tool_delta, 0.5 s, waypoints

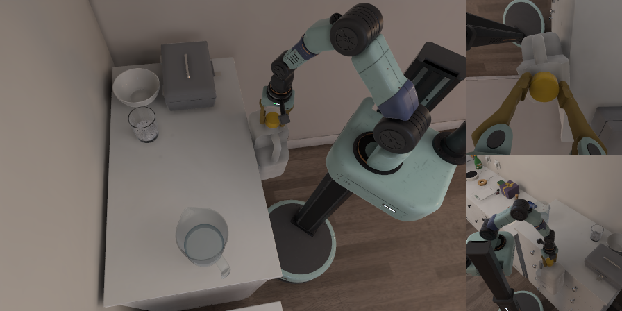R 153 749 545, 2 100 0, -99 2 15, 45. Camera 832, 4 87 49, 100 -4 0

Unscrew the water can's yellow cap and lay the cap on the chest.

R503504496497500475491
